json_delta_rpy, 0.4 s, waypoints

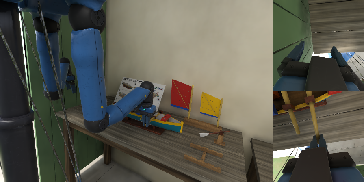R 460 -177 113, 16 5 -99, 26 -97 0, 11. L 304 501 173, 22 7 -97, 1 -100 -7, 94. Base. Camera -177 -715 529, 68 68 -26, 72 -69 7

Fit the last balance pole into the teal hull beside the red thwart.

{"right": {"position": {"x": 29.3, "y": 7.8, "z": 0.7}, "rotation": {"roll": 0.1, "pitch": -0.2, "yaw": 0.0}, "grip": 0.00}, "left": {"position": {"x": -0.5, "y": -0.2, "z": 0.1}}}
